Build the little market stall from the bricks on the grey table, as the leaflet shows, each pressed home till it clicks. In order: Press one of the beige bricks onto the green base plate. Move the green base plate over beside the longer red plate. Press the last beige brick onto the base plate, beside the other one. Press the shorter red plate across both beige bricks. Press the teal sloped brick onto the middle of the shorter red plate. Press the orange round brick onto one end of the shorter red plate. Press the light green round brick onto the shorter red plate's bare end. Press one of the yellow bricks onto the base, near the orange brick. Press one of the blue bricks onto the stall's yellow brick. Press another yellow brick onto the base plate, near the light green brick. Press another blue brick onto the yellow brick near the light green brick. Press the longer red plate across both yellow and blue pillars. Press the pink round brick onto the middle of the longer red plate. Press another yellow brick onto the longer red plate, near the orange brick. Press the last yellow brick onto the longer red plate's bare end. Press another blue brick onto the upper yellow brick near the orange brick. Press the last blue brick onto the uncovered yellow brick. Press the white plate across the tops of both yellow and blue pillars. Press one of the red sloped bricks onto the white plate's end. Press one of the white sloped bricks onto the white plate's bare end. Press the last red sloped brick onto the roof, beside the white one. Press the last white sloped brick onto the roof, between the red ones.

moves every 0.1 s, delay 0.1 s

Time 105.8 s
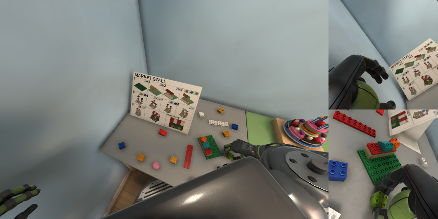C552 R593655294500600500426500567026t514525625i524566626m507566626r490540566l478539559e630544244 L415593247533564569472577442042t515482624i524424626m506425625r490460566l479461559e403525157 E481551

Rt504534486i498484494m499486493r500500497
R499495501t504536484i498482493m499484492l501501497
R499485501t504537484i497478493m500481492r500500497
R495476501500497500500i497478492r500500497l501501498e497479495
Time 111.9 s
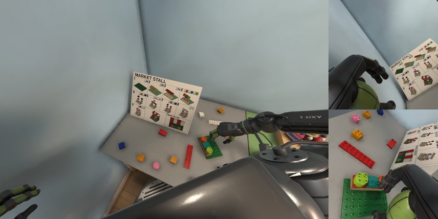C552 R578639310499600498409500541042t515518624i524575626m506575625r490541565l479539559e627533265 L415593246533564569472577442042t515482624i524424626m506425625r490460566l479461559e403524156 E481551

R523505518500529499500r500499501
R523506518500530499500
R523506519500529499500
R523507518500529499500
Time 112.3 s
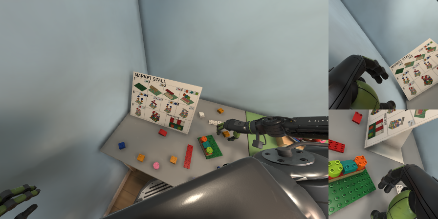C552 R587641317499600499431501573042t515518624i524575626m506575625r490540566l479539559e628534263 L415593247533564569472577442042t515482624i524424626m506425625r490460566l479461559e403525156 E481551

R522509518501530499500
R520510516501528499500e501508505
R514510512500520499500e500508508
R508510508500511500500e501508505
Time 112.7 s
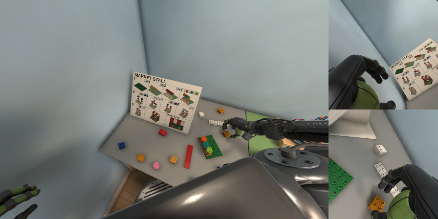C552 R598646325500600500473500596042t515518624i524575626m506575625r490540566l479539559e628537265 L415593247533564569472577442042t515482624i524424626m506425625r490460566l479461559e403525156 E481551

R503506505500504500500
R501502502
hold
hold
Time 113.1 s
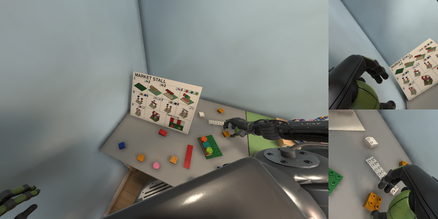C552 R600648327500600500479500598042t515518624i524575626m506575625r490540566l479539559e628539266 L415593246533564569472577442042t515482624i524424626m506425625r490460566l479461559e403524156 E481551

hold
hold
R499507501
R499515502
R499517502
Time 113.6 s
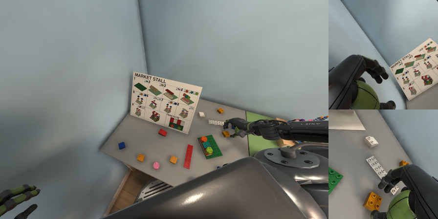C552 R600650327500600500479500598042t515518624i524575626m506575625r490540566l479539559e629542267 L415593247533564569472577442042t515482624i524424626m506425625r490460566l479461559e404524156 E481551

R500514501
R500508501
hold
hold
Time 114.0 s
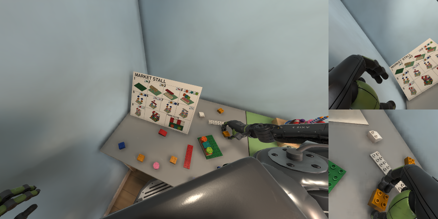C552 R600656327500600500479500598042t515518624i524575626m506575625r490540566l479539559e629545268 L415593246533564569472577442042t515482624i524424626m506425625r490460566l479461559e403524156 E481551

hold
Rt500512500i500488500m500489500
Rm500488500
Rt500511500i500489500m500489500
Rt500505499i499496499m500498499
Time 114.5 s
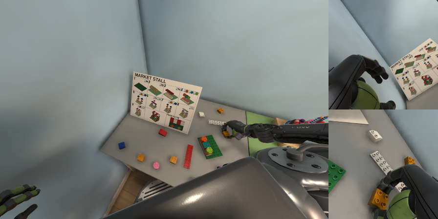C552 R600655327500600500479500598028t515524625i524567626m506567626r490540566l479539559e629545268 L415593246533564569472577442042t515482624i524424626m506425625r490460566l479461559e403524156 E481551

Rt502521494i498490497m499492496r500500498l500500498
Rt504535486i497484494m499486493r500500497
R499494501t505538483i497481493m499483492l501500497
R498484501t504539483i497478492m499481492r500500497
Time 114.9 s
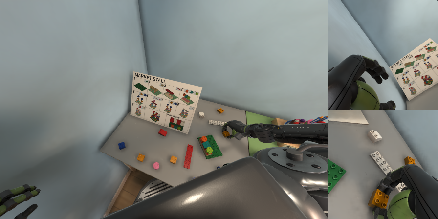C552 R600655327500600500479500598026t515526624i523567626m506567625r490540564l478539557e629545268 L415593246533564569472577442042t515482624i524424626m506425625r490460566l479461559e403524156 E481551

R491477498i498477492r500500497l501501498
R479475496t504537484l501501498
R467479494500501499500r500500497l500500498
R457488493t504538483i497478492l500500498
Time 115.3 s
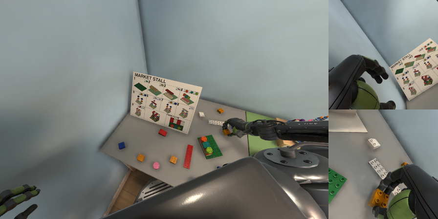C552 R594646326500600500479500598025t515526624i524566626m505567625r490540561l479540555e628538267 L415593247533564569472577442042t515482624i524424626m506425625r490460566l479461559e403524156 E481551

R456498493
R460507494r500501498l500501498
R471513496
R485516498
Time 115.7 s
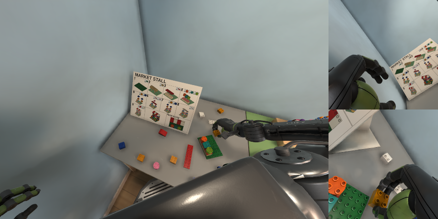C552 R576646323501600500480500598025t515526624i524566626m505567625r490540558l479541552e627545273 L415593247533564569472577442042t515482624i524424626m506425625r490460566l479461559e404524156 E481551

R495513500r499501499l500501499
R499506500
hold
R500500501t504537484r500501499
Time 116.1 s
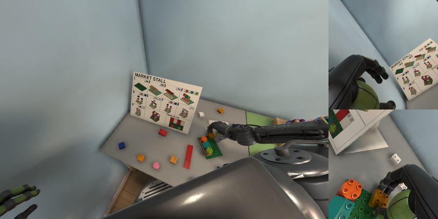C552 R574651322501600500479500598025t515527624i524566626m505567625r490541557l478542551e627549275 L415593246533564569472577442042t515482624i524424626m506425625r490460566l479461559e404524156 E481551

hold
R500501501500501501500
R502502500500501502500
R503503500500500502500
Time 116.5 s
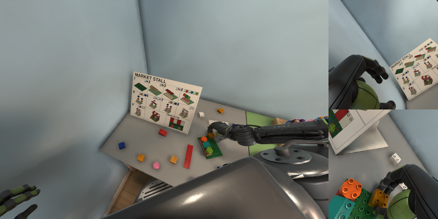C552 R574651322499600500480500598025t515526624i524566626m505567625r490542556l478542551e627549275 L415593246533564569472577442042t515482624i524424626m506425625r490460566l479461559e404524156 E481551

R501503501
hold
hold
R500500501
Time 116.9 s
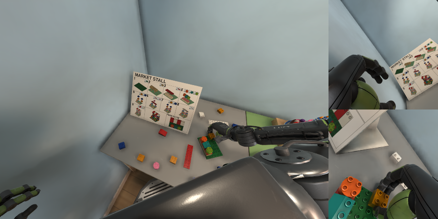C552 R575652322498600500480499598025t515526624i524566626m505567625r490542556l478542551e627549275 L415593246533564569472577442042t515482624i524424626m506425625r490460566l479461559e404524156 E481551

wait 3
R500500501499500500500
R500502501
R499504501
R499507500
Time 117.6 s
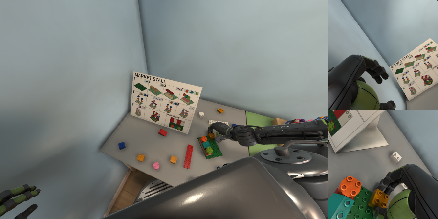C552 R575653322498600500480500598025t515526624i524566626m505567625r490542556l478542551e627550276 L415593246533564569472577442042t515482624i524424626m506425625r490460566l479461559e404524156 E481551

R500509499
R501510499499500500500
R501510498
hold
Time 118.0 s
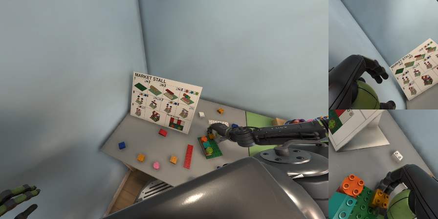C551 R575655323498600500480500598025t515526624i524566626m505566625r490542556l478542551e627551277 L415593247533564569472577442042t515482624i524424626m506425625r490460566l479461559e404525157 E481551

Rt505538483r500501500
R501506499
R500502500
R500502500
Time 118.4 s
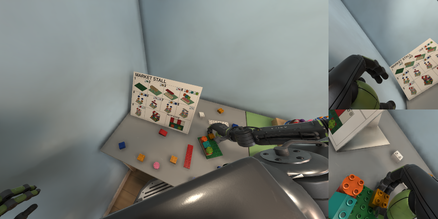C552 R575654322498600500480500598025t515526624i524566626m505566625r490543556l478542551e627550277 L415593247533564569472577442042t515482624i524424626m506425625r490460566l479461559e404525157 E481551

hold
hold
hold
R500501500t502521494i498489497m500490497
Rt501500500i500499500m500499500
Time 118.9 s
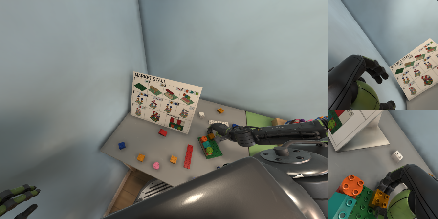C552 R575654322498600499480500598026t515526624i524566626m505567625r490543556l478542551e627550276 L415593247533564569472577442042t515482624i524424626m506425625r490460566l479461559e404524156 E481551

R500500500t500498500i500502500m500502500
R500498500t500496500i500504500m500504500
R501489500t500492500i500509500m500510500r500499502l500499501
R503480502r500498504l500500503
R512478506500505499500t500496500i500505500m501504500r500499503l500499504
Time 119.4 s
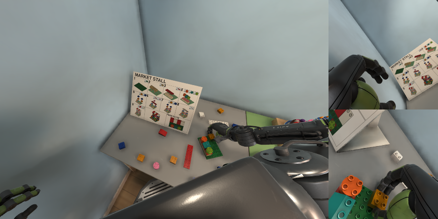C552 R575651322498600499480501598039t515519624i524573626m505574625r490542557l478541552e627546274 L415593246533564569472577442042t515482624i524424626m506425625r490460566l479461559e404524156 E481551

R524481510500510499500t500501500r500499506
R533487514500514500500i500499500l501498504
R539492517500516500500m500499500r500499505
R542496518500517499500r500500502l501499503
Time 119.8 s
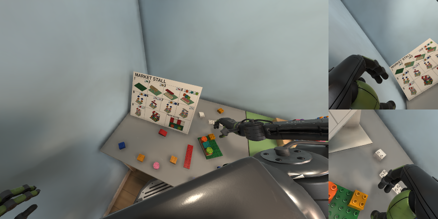C552 R584644326499600499493500600043t515518624i524576626m506576625r490541563l478540556e628540270 L415593246533564569472577442042t515482624i524424626m506425625r490460566l479461559e404524156 E481551

R542498518500517499500r500500502l500500502
R541501518500517499500
R541503517500517499500l500500501
R538505516499516499500
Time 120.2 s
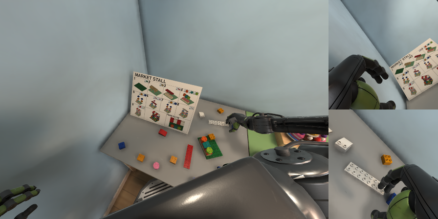C552 R605644334499600500522500598041t515519624i524575626m506575625r490541566l478539559e627538269 L415593247533564569472577442042t515482624i524424626m506425625r490460566l479461559e403524156 E481551

R534507514499514499500
R524509510500510499500
R513509506500506499500
R505506503
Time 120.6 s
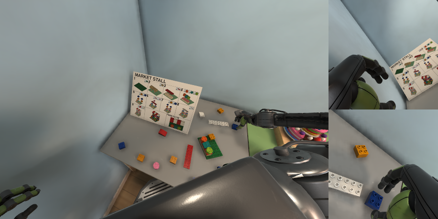C552 R618647339500600499539501592041t515519624i524575626m506575625r490541566l479539559e627541271 L415593246533564569472577442042t515482624i524424626m506425625r490460566l479461559e403524156 E481551

hold
hold
hold
R499499501
R499500501
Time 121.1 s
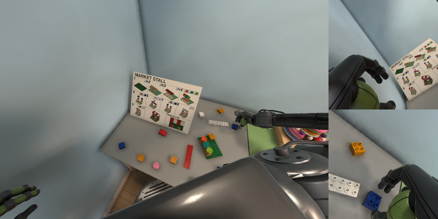C552 R619648339501600499541500591041t515519624i524575626m506575625r490541566l479539559e627542272 L415593246533564569472577442042t515482624i524424626m506425625r490460566l479461559e403524156 E481551

R499507502501500500500
R499514503
R499515503
R499513501500501501500
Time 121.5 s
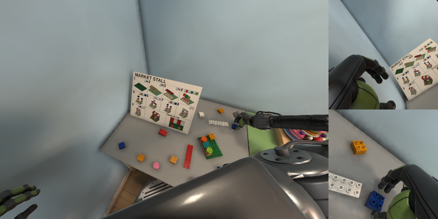C552 R619653340500600500540500591041t515519624i524575626m506575625r490541566l479539559e627546274 L415593246533564569472577442042t515482624i524424626m506425625r490460566l479461559e403524156 E481551

R499507500
R499502500500500500500
hold
hold
Rt500506500i500492500m500494500
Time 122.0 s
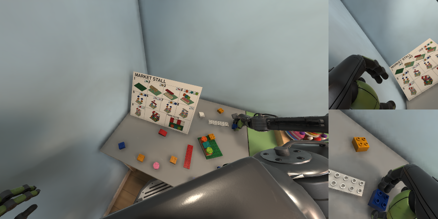C552 R619655340500600500541500591041t515519624i524575626m506575625r490541566l479539559e627547275 L415593246533564569472577442042t515482624i524424626m506425625r490460566l479461559e403524156 E481551

Rt500512500i500487500m500488500
Rt500512500i500493499m500488500
Rt500501500i500496499m500495500
Rt501508498i499493498m500497498
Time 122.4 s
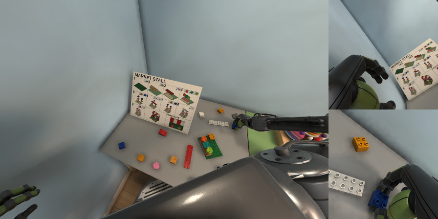C552 R619655340500600500541500591028t515524625i524567626m506567626r490541566l479539559e627547274 L415593246533564569472577442042t515482624i524424626m506425625r490460566l479461559e403524156 E481551

Rt502524492i498486496m499490495r500500497l500500498
R499500501t504538485i497481494m499484493l501500497
Rt505540483i497480493m499483492r500500497
R499498501i497478493m499482492r500500497l501501497
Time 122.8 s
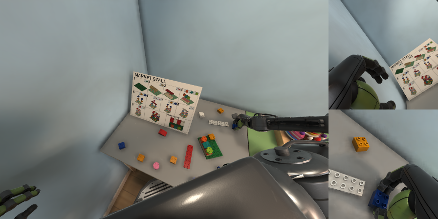C552 R619655340500600500541500591025t514526624i524566626m506567625r490540563l479539557e627547275 L415593246533564569472577442042t515482624i524424626m506425625r490460566l479461559e403524156 E481551

R499488500i497478492r500500497
R496477499500499500500r500500497l500500498
R486473496500495500500m500482492r500500497l500500498
R475475491500490500500t505537484i497479492l500500498
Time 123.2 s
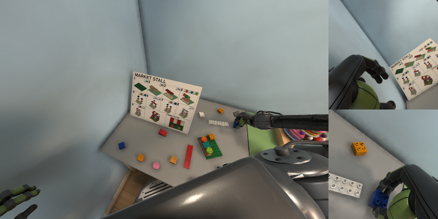C552 R616647339500600500538500592025t514526624i524566626m505567625r490540560l479540554e627541271 L415593246533564569472577442042t515482624i524424626m506425625r490460566l479461559e403524156 E481551

R464480487500485500500t505536485m500483493r500501497l500501498
R457485484500482500500
R455489483500482500500t505535486i496480493l500501498
R455492483500482500500i496481493r499501499
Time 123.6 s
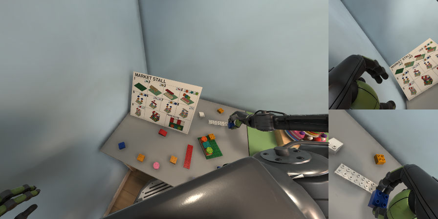C552 R599640332500600500514500599025t514526624i525565626m506567625r490541557l479541552e627536268 L415593246533564569472577442042t515482624i524424626m506425625r490460566l479461559e403524156 E481551

R455495483500482500500t505534486m499484493l500501499
R456499483500482500500r499501499
R459503484500483500500
R466508487500485500500
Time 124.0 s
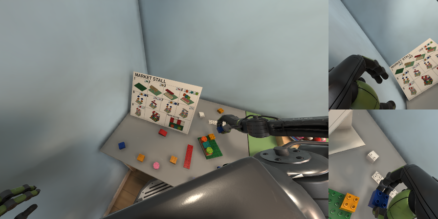C552 R580640325501600501488499599025t514526624i524565626m506567625r490542556l478542551e627538270 L415593247533564569472577442042t515482624i524424626m506425625r490460566l479461559e404524156 E481551

R479513493500491500500
R490516497
R497511500
hold
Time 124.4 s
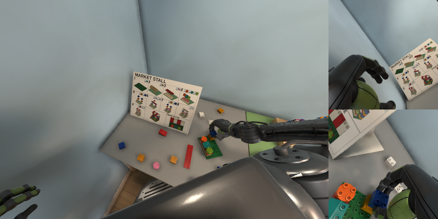C552 R574646322501600501480499598025t514526624i524565626m506567625r490542556l478542551e627544273 L415593246533564569472577442042t515482624i524424626m506425625r490460566l479461559e404524156 E481551

R500500501499500500500
hold
hold
R501503501500503502500
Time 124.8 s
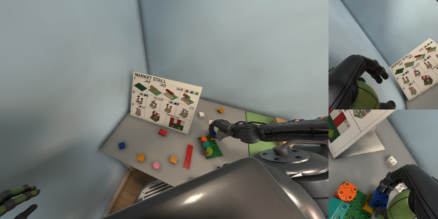C552 R574646322501600500480500598025t514526624i524565626m506567625r490542556l478542551e627544273 L415593246533564569472577442042t515482624i524424626m506425625r490460566l479461559e404524156 E481551

R501506500499505505500
hold
hold
hold
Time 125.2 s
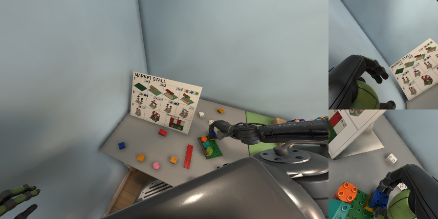C552 R574647322496600499484500599025t514526624i524565626m506567625r490542556l478542551e627545273 L415593246533564569472577442042t515482624i524424626m506425625r490460566l479461559e404524156 E481551

hold
R500500501
R500502501
R500504501
R500507500
R500509499
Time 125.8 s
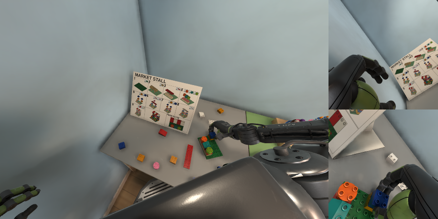C552 R575649322496600500484500599025t514525624i524565626m506566625r490542556l478542551e627546274 L415593246533564569472577442042t515482624i524424626m506425625r490460566l479461559e404524156 E481551

R500510499499501500500
R501510499t505536485i497480493m499484493r500501500
Rt506538484i497480493m499483493
Rt505539484i497479493m499482493
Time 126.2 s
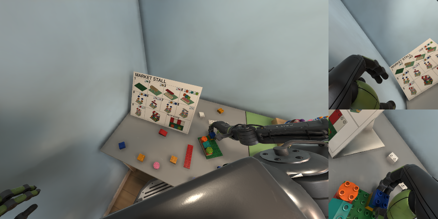C551 R575650323496600500484499599025t514525624i524565625m506566625r490543556l478542551e628547275 L415593247533564569472577442042t515482624i524424626m506425625r490460566l479461559e404525157 E481551

R500505499i497479492
R500502500499500500500
R500501500
Rt505538484
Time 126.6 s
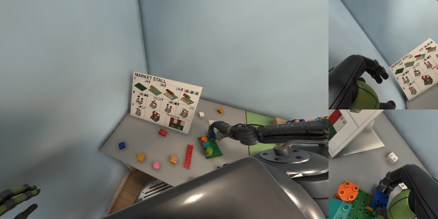C552 R575649322496600499485500599025t514525624i525565626m506566625r490543556l478542551e627546274 L415593247533564569472577442042t515482624i524424626m506425625r490460566l479461559e404525156 E481551

hold
Rt505537485i496480493m500483493
Rt503528490i497485495m500487495
Rt501510498i499495499m500495499
R499500500t500499500i500501500m499501500
Rt500497500i500503500m499503500
R500497500t500496500i500505500m499505500
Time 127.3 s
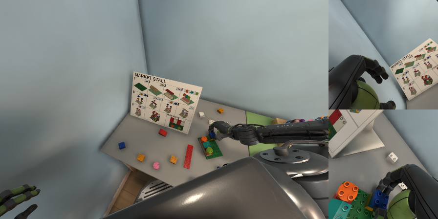C552 R575649322496600499485500599029t514523624i525566626m506567625r490543556l478542551e627546274 L415593246533564569472577442042t515482624i524424626m506425625r490460566l479461559e404524156 E481551

R500487502t500492500i500510500m500510500r500498503l500498504
R501478507500499500500t501495500i499508500m500507500r500497504l500499503
R507481523500497499500t501498500i499504500m500503500r500498506l501498506
R513489539500495499500l501500503
